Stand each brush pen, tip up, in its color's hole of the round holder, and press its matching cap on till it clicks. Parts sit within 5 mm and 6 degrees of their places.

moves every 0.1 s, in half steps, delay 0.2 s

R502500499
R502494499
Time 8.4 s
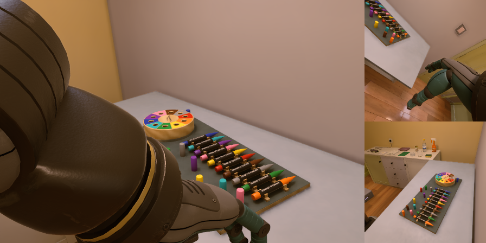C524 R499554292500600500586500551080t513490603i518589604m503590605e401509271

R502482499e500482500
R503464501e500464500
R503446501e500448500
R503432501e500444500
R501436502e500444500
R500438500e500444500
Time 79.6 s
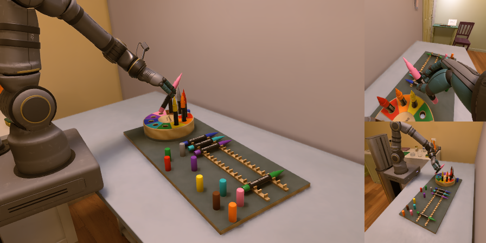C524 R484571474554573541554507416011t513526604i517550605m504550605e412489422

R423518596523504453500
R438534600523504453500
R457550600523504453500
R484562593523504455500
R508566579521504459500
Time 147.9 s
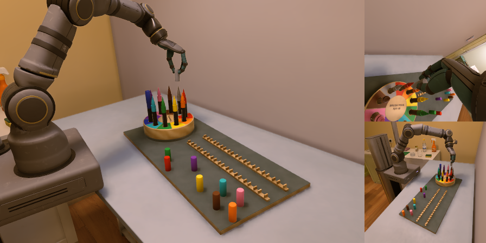C524 R491561502499600500594500466009t513528604i518548605m503551605e433502438

hold
hold
hold
R502504499
R503510501
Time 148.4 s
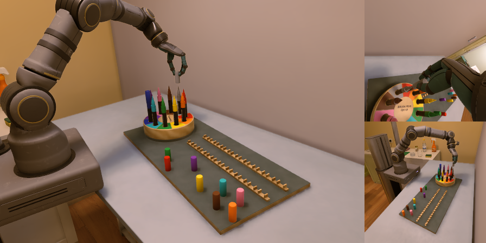C524 R491564507500600500594500466009t513528604i518548605m503551605e435504441

R503520501
R503528501
R503534501
R500538500
R500540500
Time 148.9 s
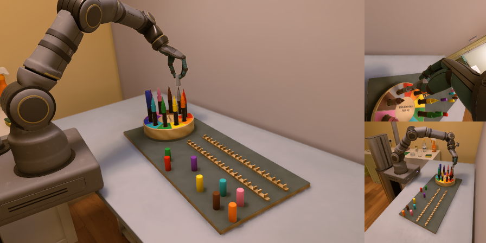C524 R491567507500600500594500466009t513528604i518548605m503551605e435505442

R499538498
R502534499
R501528497
R502522499
R502516499
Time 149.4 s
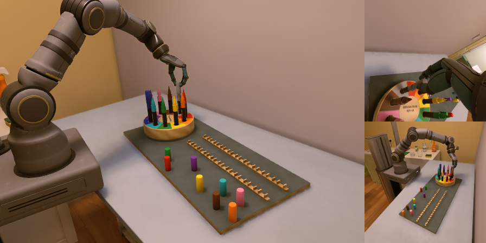C524 R491575507500600500594500466009t513528604i518548605m503551605e437507443

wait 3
R501506497t500505499i499497499m500498500
R501504497t501500500i500501500m500500501
R502502499t500499500m500501500
R502500499t500499500i500502500m500502500
R502498499t500498500i500502500m500503500
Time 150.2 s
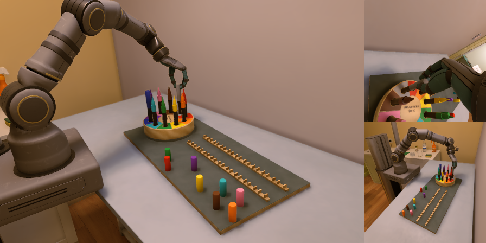C524 R491576507500600500594500466010t513527605i518549605m503551605e437507443

R502494499t500497500i500503500m500503500
R501486497t500491500i500511500m500508500
R498476494i500511500m500508500
R494458480
R489444462500502500500t499497500
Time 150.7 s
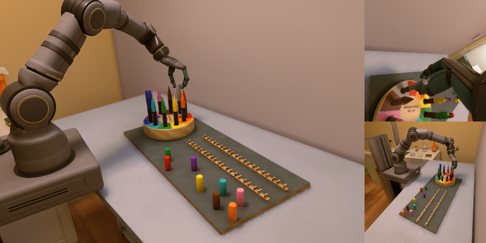C524 R491576507500600500594500466022t513521605i518555605m503557605e437507443

R484444431500506500500
R480454403500508500500
R478478379500512500500
R479500369498514501500
R481522365498516501500
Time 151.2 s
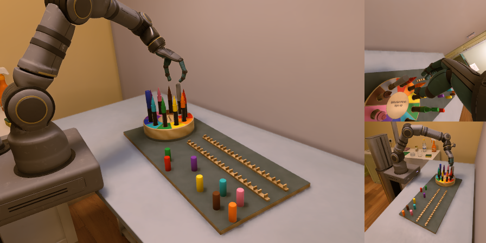C524 R489566496500600501593500464032t513517605i518562605m503562605e432500436

R484536366498518501500
R486550369498520501500
R489560374498522501500
R491572380498522501500
R492580385500520500500
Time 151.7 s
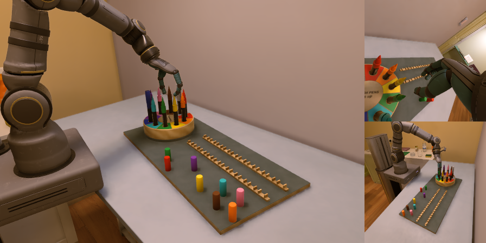C524 R485572470500600500588500453032t513517605i518562605m503562605e420491423

R492586392500514500500
R493592401500510500500
R493592415
R493586432
R492568452
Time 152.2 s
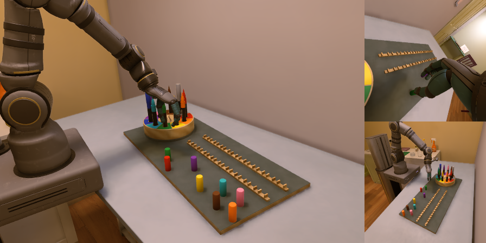C524 R483588447500600500582500443032t513517605i518562605m503562605e417490419

R493546471
R495526486
hold
hold
hold
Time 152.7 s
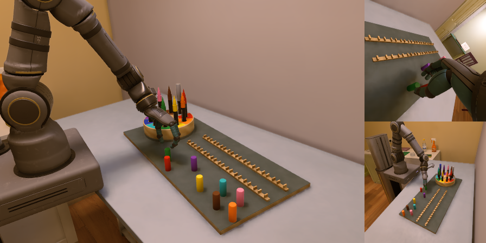C524 R482600440500600500582500443032t513517605i518562605m503562605e423491420

hold
R500512500t500507500i499495500m501495500
R498524501
R498534501i500495500m500495500
R500536500t500506500i500495500m500495500
R500528500i500495500m500495500
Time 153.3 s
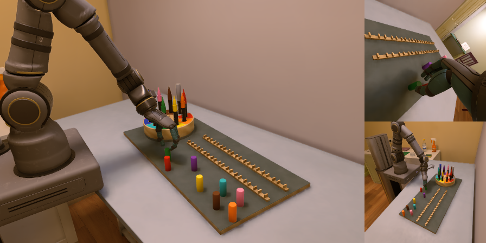C524 R482602440500600500582500443023t513522605i517558605m504558605e424492421

Rt500505500i500495500m500495500
Rt500505500i500494500m500495500
Rt500501500i500494500m500497500
Rt500503499i500498499m500499499
Rt501508497i500497498m500498498
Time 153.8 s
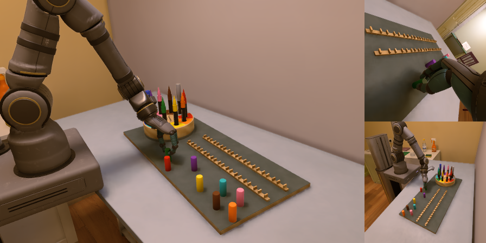C524 R482606440500600500582500443012t513527605i518551606m503552606e428494422

Rt501513496i500495498m500497499
Rt501509497i500496498m500498499
Rt500507498m500497499
hold
R502496499i499496499
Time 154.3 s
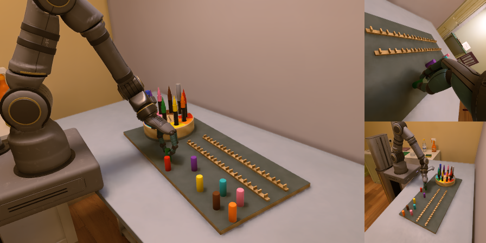C524 R482606440500600500582500443010t513529604i518550605m503552605e428494422

R502488499
R501466502
R502440506
R500412514
R499392527
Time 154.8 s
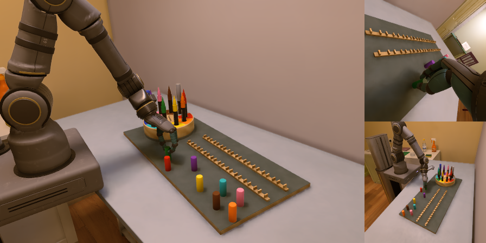C524 R482605440500600500582500443010t513529604i518551605m503552605e427493422

R498384543
R496384561
R494390577t500508497i500495498m501496498
R491398590t500509497i500494498
R490410603t500510497m500495498
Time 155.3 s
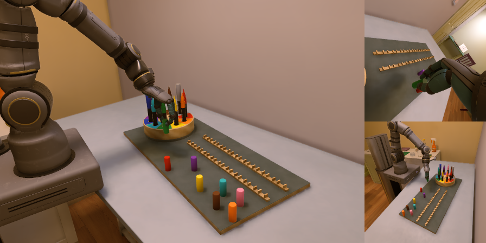C524 R481582447501600500582499443010t513529604i518551605m503552605e413489417

R490422610
R492438612
R493454607
R494472587
R496490561
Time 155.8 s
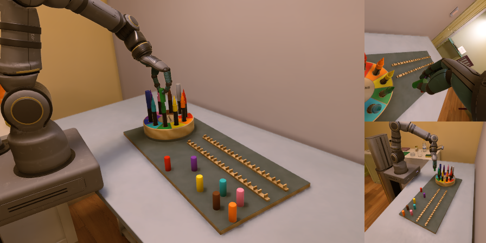C524 R479566468500600500582500443009t513529604i518550605m503552605e414489420

R498500536
hold
hold
hold
hold
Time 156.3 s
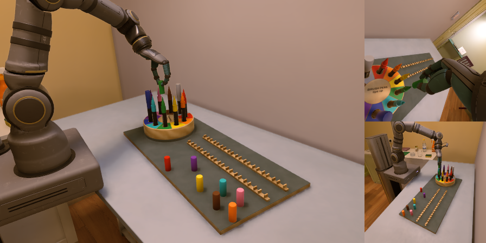C524 R478564478500600500582500443009t513529604i518550605m503552605e420492425

R502504499
R501510502
R501522502
R501530502
R500536500
R500538500
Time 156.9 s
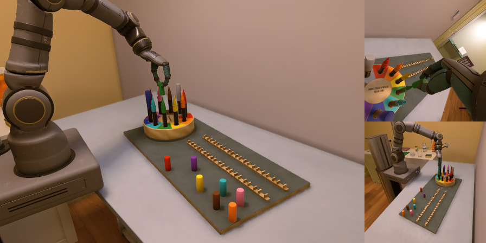C524 R478566479500600500582500443009t513529604i518550605m503552605e421492426

R502538499
R502538499
R502534499
R502530499
R502522499
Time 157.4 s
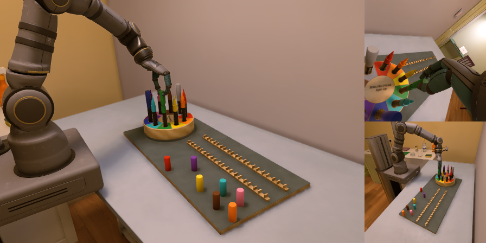C524 R478574479500600500582500443009t513529604i518550605m503552605e423493428

R502516499
hold
hold
hold
Rt500507498i499496499m501497499
R502504499t500502500i500499500m500499500
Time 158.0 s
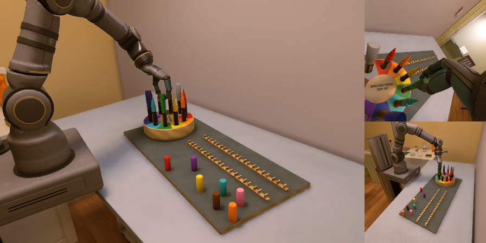C524 R478576479501600500582500443009t513529604i518550605m503552604e425494429

R502502499t500499500i500501500m500501500
R502500499t500499500i500501500m500501500
R502498499t500498500i500502500m500502500
R501494497t500498500i500503500m500503500
R501486497t500494500i500506500m500507500
R501476497t500491500i500509501m500509501
R501452497500502500500m500506501
R502428492500506500500i500505500
R504410473500510500500
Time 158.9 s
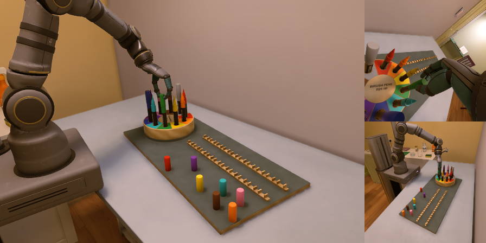C524 R478575479500600500582500443023t513522605i518556605m503559605e424493428

R505410451500512500500
R508438422500514500500i500501500
R509478400500514500500
R508522388500516500500
R507554386498516501500
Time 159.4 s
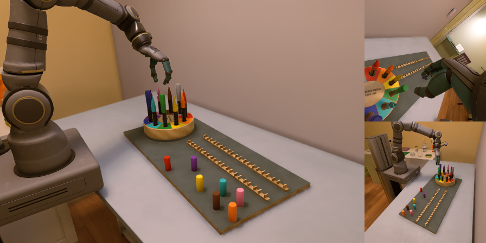C524 R479560473501600500578500438031t513517604i518561605m503562605e417490422

R508578391498516501500
R508590395498516501500
R509596400500516500500
R507600403500514500500
R508604408500514500500
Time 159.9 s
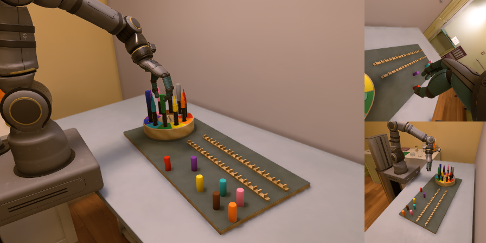C524 R480569451500600500571500430032t513517604i518562605m503562605e410488417

R505606415501510502500
R505600426
R503590440
R502570460500502500500
R502548474
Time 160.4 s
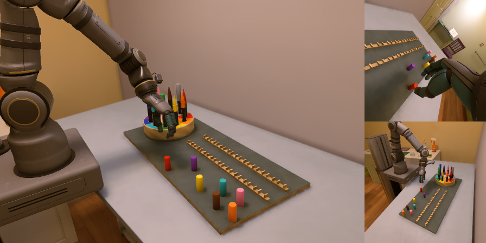C524 R482590433500600500565500424032t513517604i518562605m503562605e416489417

R501528487
R501512494
hold
hold
hold
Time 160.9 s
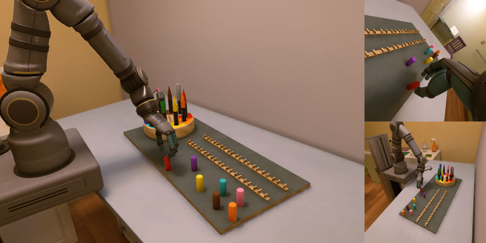C524 R482600427500600500564500423032t513517604i518562605m503562605e423491418

hold
hold
R503500501
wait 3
R501512502t500503500i500497500m500497500
R501524502t500505500i500495500m500495500
R501534502t500505500m500495500
R501534502t500505500i500495500m500495500
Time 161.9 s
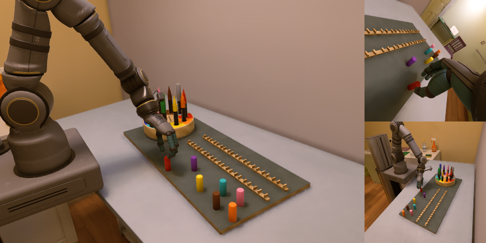C524 R482601427500600500564500423029t513518604i518560605m503560605e424491419

R500526500t500504500i500495500m500495500
R502516499t500504500i500495500m500495500
Rt500504500i500495500m500494500
Rt500504500i500495500m500494500
Rt500502500i500495500m500497500
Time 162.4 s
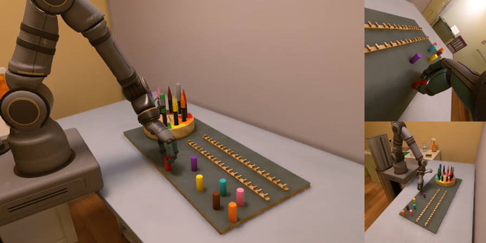C524 R482606428500600500564500424016t513524605i518553605m503553605e429494420

Rt500499500i500495500m501500499
Rt500503499i500499499m501498499
Rt500508498i499497499m501496499
Rt501511497i499497498m500495499
hold
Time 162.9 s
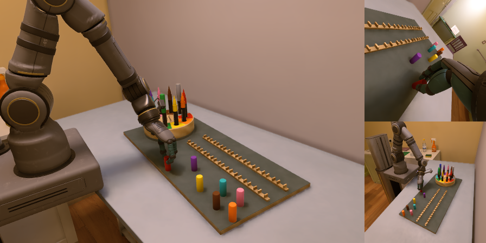C524 R482606428500600500564500424012t513524605i518548606m504550605e429494420

Rt500509498
Rt500508498i500496499
R500494500
R501486502
R502466511500496500500
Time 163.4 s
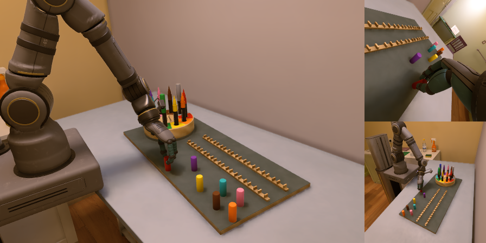C524 R482606428500600500564500424010t513527605i518549605m503550606e429494420

R506440523500492500500
R510416544500488500500
R515402565500484500500
R519398584500482500500
R520400597500480500500
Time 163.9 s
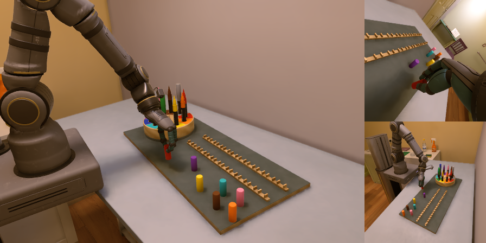C524 R483597432500600500568500426010t513527605i518549605m503550606e423491419

R521404606500480500500
R523408612500480500500
R524414617501480502500
R524420621501480502500
R526426623500480500500
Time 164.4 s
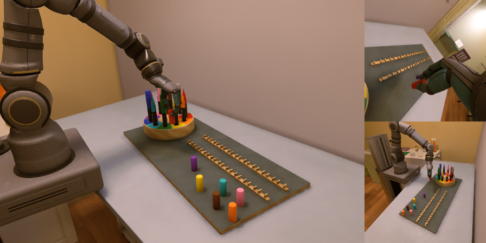C524 R487577452500600500577499436010t513527605i518549605m503550606e417490419

R526432627500478500500t499509497i500495498m500494497
R527442629500478500500t499510497
R528452633502478499500t500511497i499494498
R526470627502480499500
R524492617502482499500
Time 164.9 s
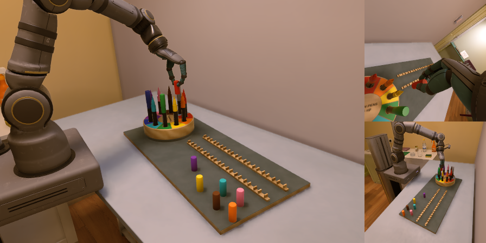C524 R492563477500600499585500448009t513527604i518548605m503550606e425493425

R520512590502486499500i500495498
R514522560502490499500
R509520530
R503512512500496500500
Rt499508498i500498499m501495498
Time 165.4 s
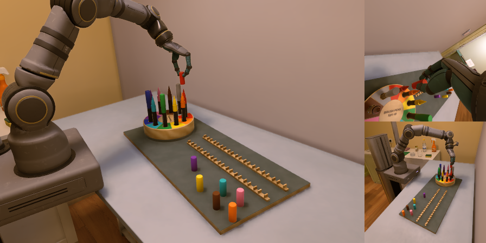C524 R496562496500600500590500457009t513527605i518548605m503550606e434502437

hold
hold
hold
hold
hold
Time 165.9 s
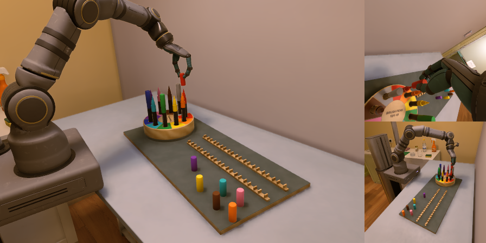C524 R496564498500600500591500458010t513527605i518548605m503550606e435503438

R501500497
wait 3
R502504499497500502500
R503510501493500504500t499509497
R504520502492500506500i499497499
R504530502493500507500t499510497
R503534501495500506500
R502538499
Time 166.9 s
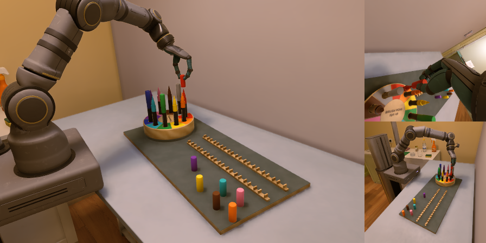C524 R496566498498600496591501458009t513527604i518548605m503550606e436504439

R502538499
R500538500
R500534500
R501528497
R501522497
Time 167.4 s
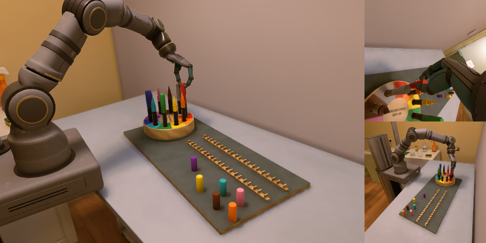C524 R496573498495600495591502458009t513527604i518548605m503550606e438507441

R502514499
R502510499t500510497i500496499
Rt500511497m500494498
Ri500496499
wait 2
Rt500506499i500498500m501497499
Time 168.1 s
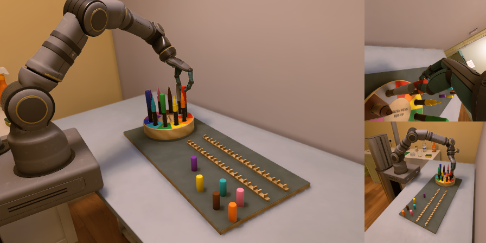C524 R496576498496600495591501458009t513527604i518548605m503550606e439508442

R500504500t500499500i499500500m501500500
R500502500i500501500m500501500
R500500500t500499500i500502500m500502500
R501498497t500499500i500503500m499503500
R501494497t500498500i500503500m500503500
R501486497t500491500i500510500m500510500
R501474497i500511501m500510500
R497458485500502500500i500509500m500507499
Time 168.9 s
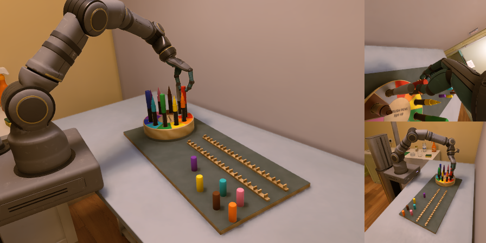C524 R496576498496600494591502458015t513524605i518551605m503553606e439507441

R495446467502506499500t500498500
R493454432501510497500
R495474400502512496500m501500500
R498502376502514496500
R500524365503516498500
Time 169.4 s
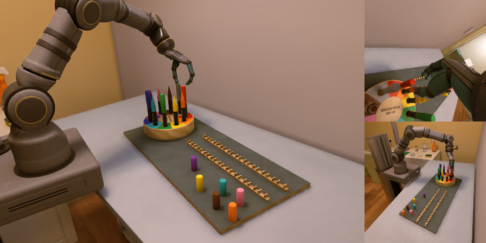C524 R495568492496600495589501455032t513517605i518561605m503562605e436503438

R503540362503518498500
R507550365503518498500
R509556368503518498500
R512562371503518498500
R513566373503518498500
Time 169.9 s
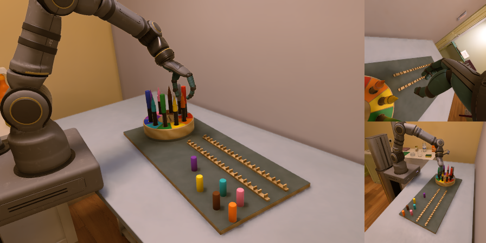C524 R496574466499600498584500446032t513517605i518561605m504562605e428494425

R514570375502516499500
R516574378502512499500
R518576381
R517574394500504500500
R515568408
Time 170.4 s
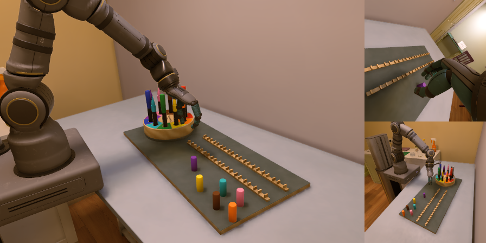C524 R499588441500600500578500437032t513517605i518562605m504562605e426492419

R510554433
R507538457
R504520478
hold
hold
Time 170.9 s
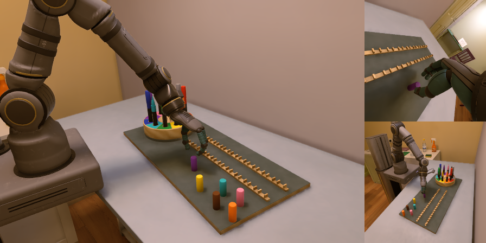C524 R501599425500600500577500436032t513517605i518562605m504562605e431494417

hold
hold
R500512500t500506499i500496500m500496500
R499524503
R499534503t500506500i500496500m500496500
R499536503i500496500m500496500
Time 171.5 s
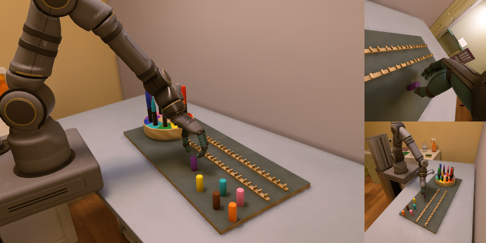C524 R501601425500600500577500436028t513519604i518560605m504560605e432495417

R498528501t500503500i500496500m500496500
R500516500t500504500i500496500m500495500
Rt500504500i500496500m500495500
Rt500504500i500496500m500495500
Rt500504500i500496500m500495500
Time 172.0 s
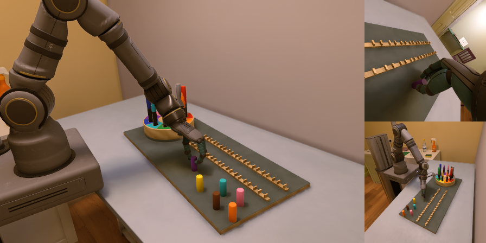C524 R501606425500600500577500436016t513525604i518554605m504554605e436497419

Rt500499500i500495500m500501500
Rt500503499i500499499m500499499
Rt500507498i500498499m500498499
Rt501512496i500496498m500496498
Rt501509498i500497499m500497499
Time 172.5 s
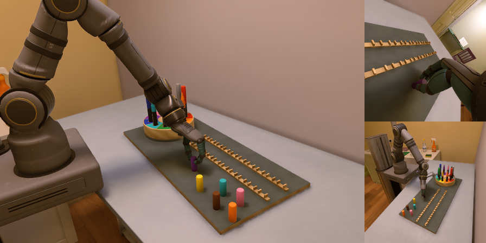C524 R501606425500600500577500436012t513526605i518550605m504552605e436497419

Rt500507498i499496499
Rm500496499
R500494500
R501484502
R497464509
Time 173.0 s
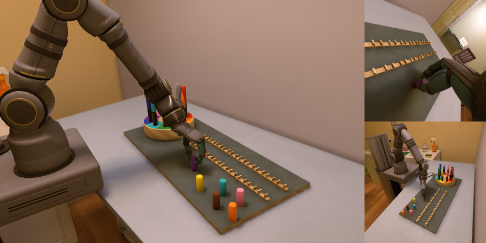C524 R501606425500600500577500436010t513528604i518551605m503552605e436497419

R492436520
R481410537
R474392554
R468386570
R462386584t500508498
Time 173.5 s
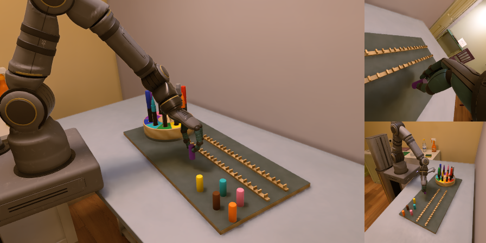C524 R499596429500600500577500436010t513528604i517551605m503552606e430494418

R459392593t500509497i500495498m500495498
R454398599t500510497i500494498
R451406606
R449414610m501495498
R446424616
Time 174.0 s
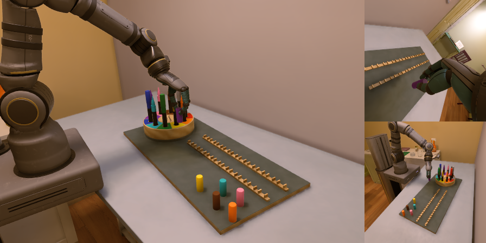C524 R491574446500600500577500436010t513528604i518550605m503551605e417489417

R444434620
R443446626
R441458630
R440474633
R440492633
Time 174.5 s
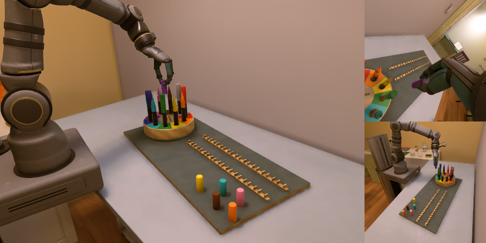C524 R481561467500600500577500436010t513528604i518550605m504551605e416490421

R443510626
R447528614
R457536590
R471534561
R485524535502500499500
